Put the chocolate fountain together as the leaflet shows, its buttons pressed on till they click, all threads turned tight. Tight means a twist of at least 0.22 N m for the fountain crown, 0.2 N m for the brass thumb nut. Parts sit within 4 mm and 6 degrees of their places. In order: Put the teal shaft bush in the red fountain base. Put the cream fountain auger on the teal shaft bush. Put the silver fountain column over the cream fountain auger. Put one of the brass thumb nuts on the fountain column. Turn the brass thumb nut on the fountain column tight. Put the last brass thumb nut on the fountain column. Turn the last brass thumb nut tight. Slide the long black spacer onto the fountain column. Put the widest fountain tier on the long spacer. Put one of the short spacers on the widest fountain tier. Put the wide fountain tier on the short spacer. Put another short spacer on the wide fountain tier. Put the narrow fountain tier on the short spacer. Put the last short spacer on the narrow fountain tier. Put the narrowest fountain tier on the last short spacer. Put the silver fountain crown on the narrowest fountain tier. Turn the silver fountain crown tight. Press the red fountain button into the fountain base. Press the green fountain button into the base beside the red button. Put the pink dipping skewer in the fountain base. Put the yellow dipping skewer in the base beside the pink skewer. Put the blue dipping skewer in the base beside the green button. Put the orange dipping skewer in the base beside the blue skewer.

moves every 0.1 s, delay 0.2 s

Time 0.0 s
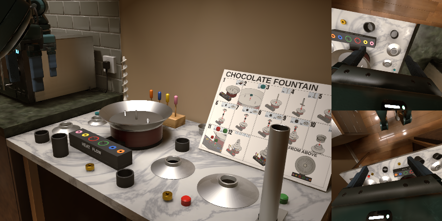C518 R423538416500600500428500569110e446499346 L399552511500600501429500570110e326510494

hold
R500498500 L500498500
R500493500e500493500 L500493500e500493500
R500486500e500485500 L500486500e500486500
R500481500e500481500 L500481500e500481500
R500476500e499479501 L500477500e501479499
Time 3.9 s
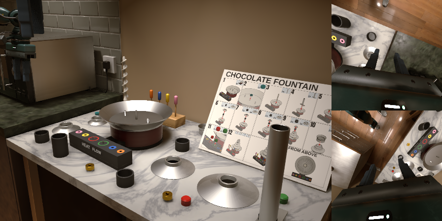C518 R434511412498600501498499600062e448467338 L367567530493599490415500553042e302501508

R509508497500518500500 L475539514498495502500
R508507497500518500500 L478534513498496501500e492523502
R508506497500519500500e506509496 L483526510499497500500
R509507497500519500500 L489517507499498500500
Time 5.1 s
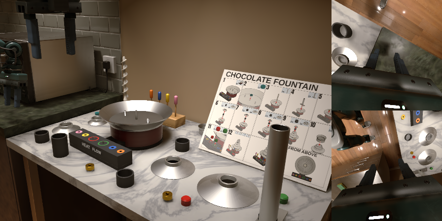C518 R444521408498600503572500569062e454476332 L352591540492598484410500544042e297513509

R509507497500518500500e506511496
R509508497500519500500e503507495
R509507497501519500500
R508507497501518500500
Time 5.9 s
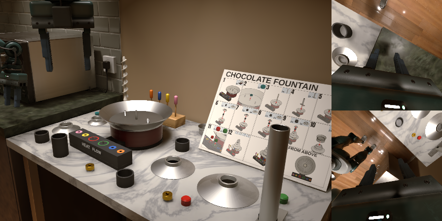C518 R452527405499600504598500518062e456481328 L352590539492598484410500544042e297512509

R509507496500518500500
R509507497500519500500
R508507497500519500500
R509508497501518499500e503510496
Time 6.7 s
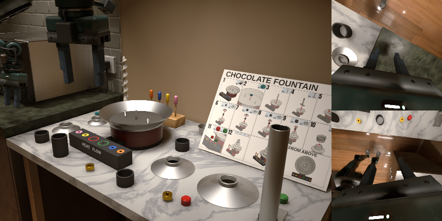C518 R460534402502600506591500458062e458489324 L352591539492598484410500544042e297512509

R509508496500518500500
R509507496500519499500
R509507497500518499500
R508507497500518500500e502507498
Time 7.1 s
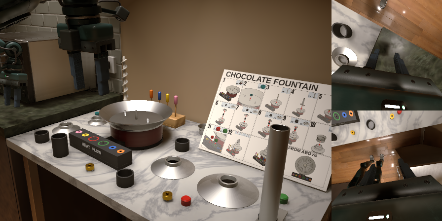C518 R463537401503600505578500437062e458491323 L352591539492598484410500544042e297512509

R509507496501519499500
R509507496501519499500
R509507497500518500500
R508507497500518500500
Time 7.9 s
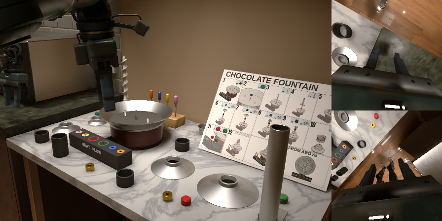C518 R472544397507600502527500404062e459496321 L352591539492598484410500544042e297513509

R508507496500518499500
R508507496500518499500
R508507497500518499500
R507506497500516500500
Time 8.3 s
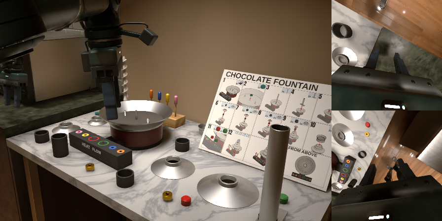C518 R476547395508600500499500400062e459498321 L352590539492598484410500544042e297513509

R506505497500512500500
R504503498499508500500
hold
hold
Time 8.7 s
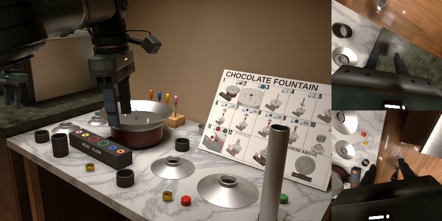C518 R478550394508600498478500402062e460498321 L352591540492598484410500544042e297513509

hold
B505501498
B515503494
B527505490
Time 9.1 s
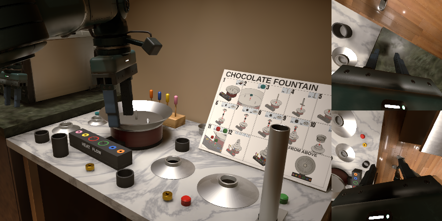C518 R479550394508600497475499403062e460498321 L352591539492598484410500544042e297513509

R502501503500500500500 B538507485
B547509481
B554510479
B559510477
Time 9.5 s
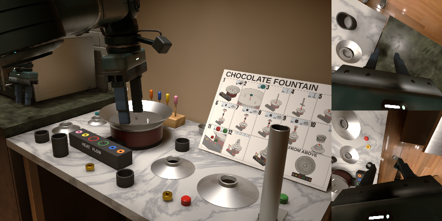C518 R486550400508600497472500404062e466498330 L366590550491598484412500548042e312513524

B562511476
R501501500 B562511476
B559511477
B553509479
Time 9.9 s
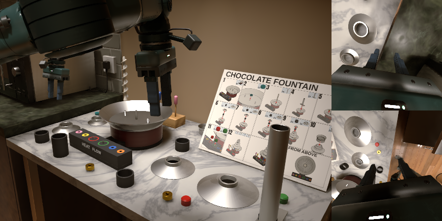C518 R503550412508600497465500406062e478498343 L393590570490598485416500554042e339513549

B546508482
B537507485
B528505489
B516503494
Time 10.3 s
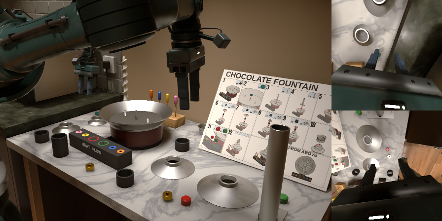C518 R516550420508600496460500408062e486498351 L416591585489598485419500558042e356513563

hold
hold
hold
hold
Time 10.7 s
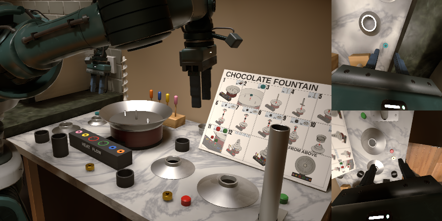C518 R522550423507600496458500409062e489498355 L425591590489598486420500560042e365513569

hold
hold
hold
L500514500498495501500
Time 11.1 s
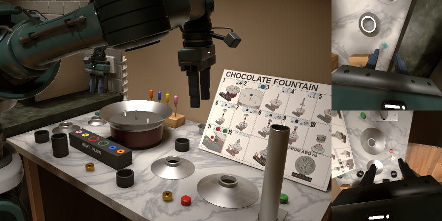C518 R521550423508600496458500409062e489498355 L424591589489598486420500560042e364513569

L500528500496491503500
L500529500495491503500
L500522500496493502500
L500512500498496501500
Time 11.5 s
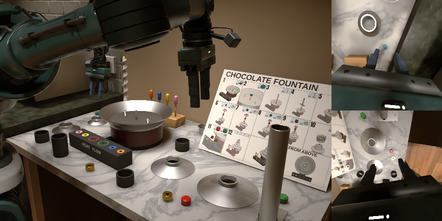C518 R521550423508600496458500409062e489498355 L424598589487597481415499553042e369517569

hold
hold
hold
L501508499500500500489
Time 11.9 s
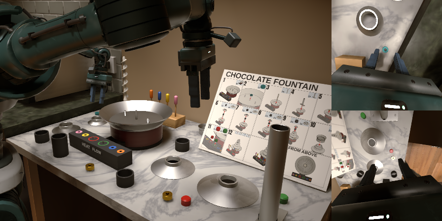C518 R521550423508600496458500409062e489498355 L424603589487597477413500549042e371519569

L501517499
L501521498
L500520498
L499518498
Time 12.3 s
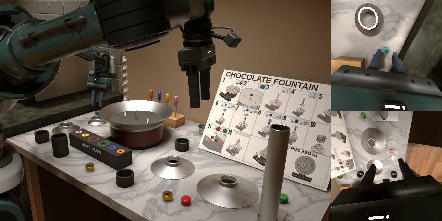C518 R521550423508600496458500409062e489498355 L425609589487597477413500549031e372522569

L499514499
L499509499
L500505499
L500503500
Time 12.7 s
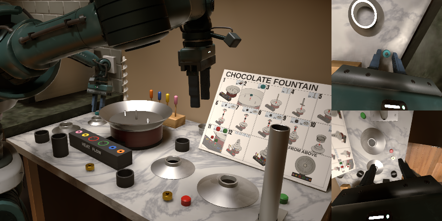C518 R521550423508600496458500409062e489498355 L424615588487597477413500549031e374526568

L500501500
hold
hold
L500500500500500499469
hold
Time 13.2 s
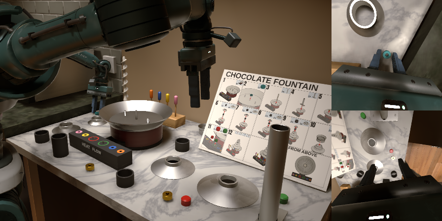C518 R521550423508600496458500409062e489498355 L424616588487597477413500549031e374526568

hold
hold
L500497500
L501486497
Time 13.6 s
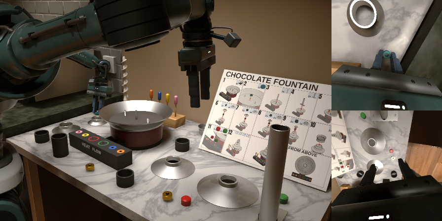C518 R521550423508600496458500409062e489498355 L424616588488597477413501549021e373526568

L504473493500499500500e493482502
L510466482500497501500
L515464472500496501500
L519465467499496500500
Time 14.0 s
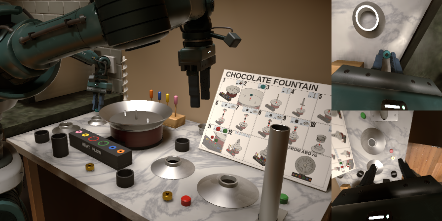C518 R521550423508600496458500409062e489498355 L426607586488597477412501547021e371519569

L522466466499496500500
L525470465499497500500
L527473464499497501500e517487497
L530477462499497501500e521485495
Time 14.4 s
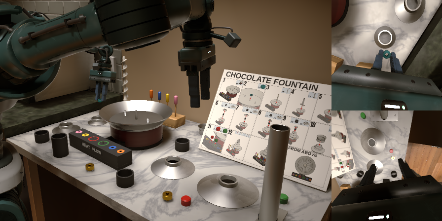C518 R521550423508600496458500409062e489498355 L434592571489597477409500542021e372513569

L531481461499497500500
L532486461499496500500
L533489460500496499500
L533492460500496499500
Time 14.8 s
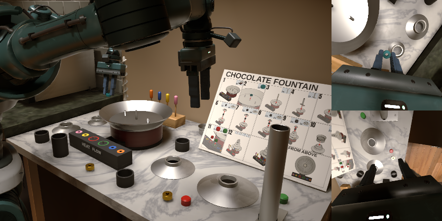C518 R521550423508600496458500409062e489498355 L447583554489596475407500538021e382508566

L534493460500496500500e532494487
L534495461500495500500e536495484
L534497461501495499500e534498483
L531500464501495499500e531501483
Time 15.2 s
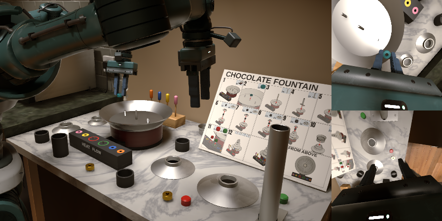C518 R521550423508600496458500409062e489498355 L462579536491596475405500532021e397506560

L527504470501496499500e528502483
L516511482e518505489
L506516492500499500500
L501512498
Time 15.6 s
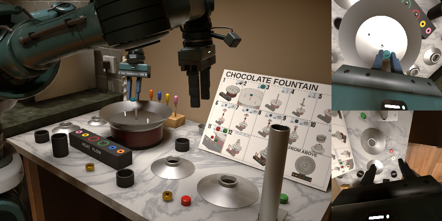C518 R521550423508600496458500409062e489498355 L474580521493597475403500526021e408507554

hold
L500500501
hold
L500500500
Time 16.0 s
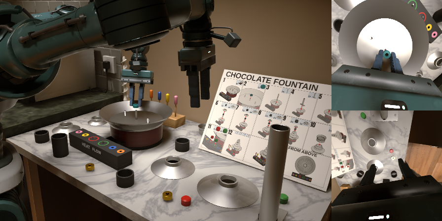C518 R521550423508600496458500409062e489498355 L475584520494597475403500525021e409508553

L501502499
L501504497
L501505498
L500506499
L500510500
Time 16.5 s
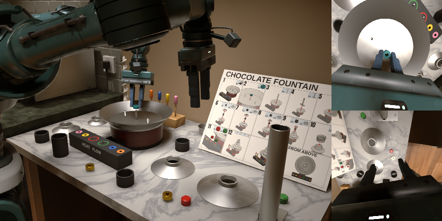C518 R521550423508600496458500409062e489498355 L475585519494597475403500525021e409509553

L500515500
L500517500
L500516500
L500513500
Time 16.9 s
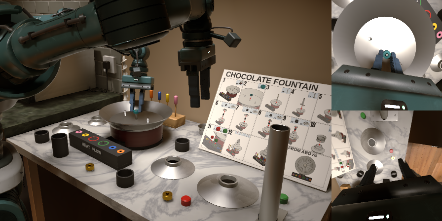C518 R521550423508600496458500409062e489498355 L475591519493597475403500525021e411513553

L500510500
L500505501
hold
L500500500
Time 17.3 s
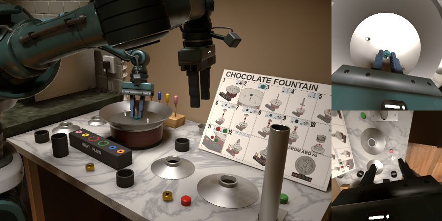C518 R521550423508600496458500409062e489498355 L475596519494597475403500525021e411515552

hold
L500500500500500500519
hold
hold
hold
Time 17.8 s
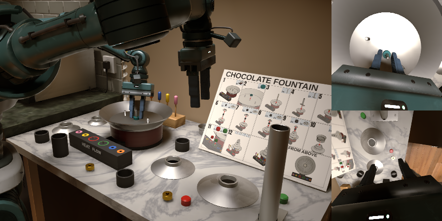C518 R521550423508600496458500409062e489498355 L475596519494597475403500525030e411515552

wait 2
L500497500
L501486502
L501474505
L498467512501500500500
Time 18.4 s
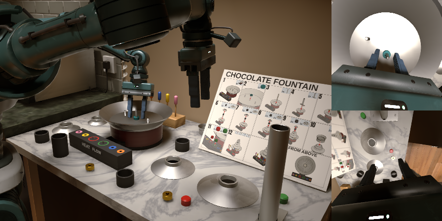C518 R521550423508600496458500409062e489498355 L475594519494597475403500525040e411514553

L495465521502500499500e486479507
L492466531502500499500e483478508
L490469537503500499500
L489472540504500499500
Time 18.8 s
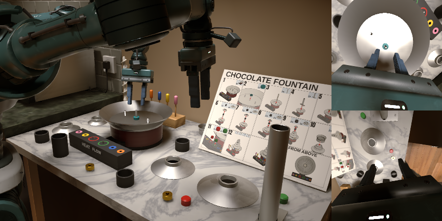C518 R521550423508600496458500409062e489498355 L474582525495597477403500525040e407508555

L488474542505500500500
L488475543505500500500
L488475543505500499500
L488475543505500499500
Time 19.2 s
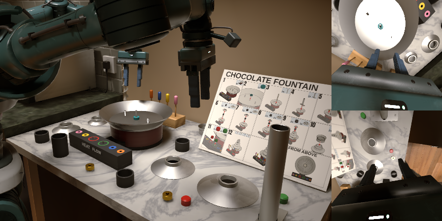C518 R521550423508600496458500409062e489498355 L469567545496599483403500525040e396500559

L488476543504500499500
L488477543504500499500
L488477544505500499500e491491501
L489477543505500499500e494491499
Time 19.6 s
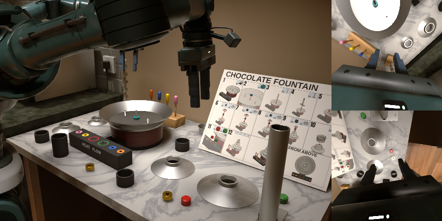C518 R521550423508600496458500409062e489498355 L465558562498599489403500525040e391497561

L489477543504500499500e497494499
L489479542504500499500
L490480539
L492484530502500500500
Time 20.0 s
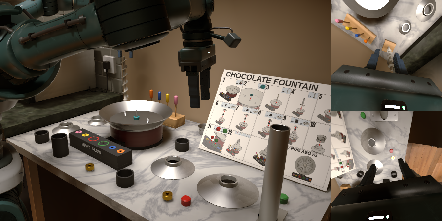C518 R521550423508600496458500409062e489498355 L459546584500600496403501525040e388494561

L495490520502500500500
L497495510502500500500
L499499503
hold
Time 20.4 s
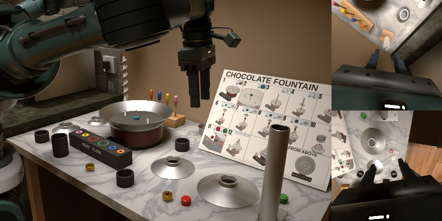C518 R521550423508600496458500409062e489498355 L456540595501600499403501525040e390494560

hold
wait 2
L501508499500500500483
L502517498
L502521498
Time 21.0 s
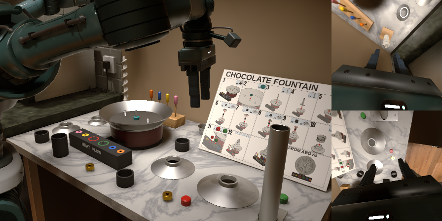C518 R521550423508600496458500409062e489498355 L456540596500600500403500525040e390494560

L501521499
L500519500
L500515500
L500508500
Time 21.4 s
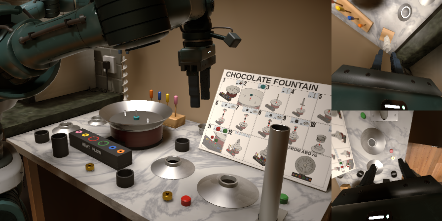C518 R521550423508600496458500409062e489498355 L457549595500600500403500525023e389498562

L500502500
hold
hold
L500500500500500501477
hold
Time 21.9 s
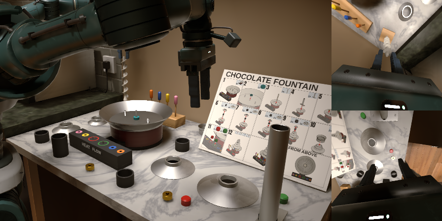C518 R521550423508600496458500409062e489498355 L457552595500600500403500525023e389499562

L500500500500500500500
hold
hold
hold
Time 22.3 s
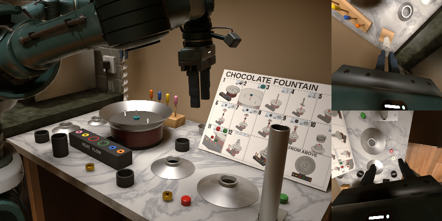C518 R521550423508600496458500409062e489498355 L457552595500600500403500525010e389499562

L500492500
L500479500
L501469493
L504467482
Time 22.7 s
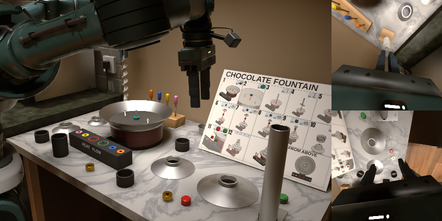C518 R521550423508600496458500409062e489498355 L457548595500600500403500525010e389497562

L507469471e497480493
L509475461
L510480454
L511483451
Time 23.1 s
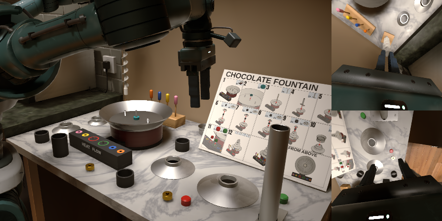C518 R521550423508600496458500409062e489498355 L459535583500600500403500525010e388489559

L513486450
L513490450
L514492449e509487489
L514494450e512487487
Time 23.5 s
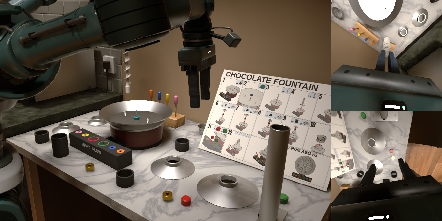C518 R521550423508600496458500409062e489498355 L464529561500600500403500525010e390484556

L514497450e514490487
L515499449e517492486
L515499450e518493484
L514500451e519494483
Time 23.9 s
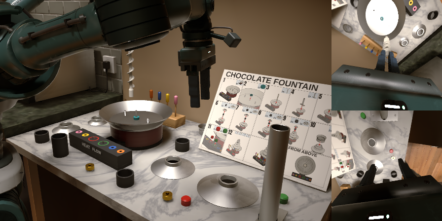C518 R521550423508600496458500409062e489498355 L470527538500600500403500524010e396479550

L511503460
L507508474
L504509487
L502505495
